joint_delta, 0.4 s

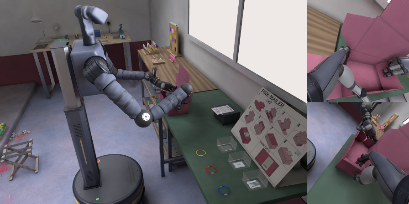R joints 38 26 -34 85 76 -82 -58, 529 -111 829, 0 7 -100, 3 100 7, 31, tips 15 34 123, 23 81 125, 6 81 125, -10 41 64, -21 40 58. L joints 15 38 -34 102 62 -30 58, 531 86 842, 5 -91 -41, -98 -13 16, 96, tips 16 36 106, 21 -130 107, 4 -131 108, -12 -131 105, -31 -125 83. Torso joints 683. Base. Camera 132 -1385 1601, 16 87 -47, 98 -21 -6

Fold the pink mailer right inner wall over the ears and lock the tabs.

R496501506496506505495482t500510498i500496500m500495500r500500498l500500499 L495498491487513525468500t484497500i501502501m500500500r500500500l500500500 B500500500
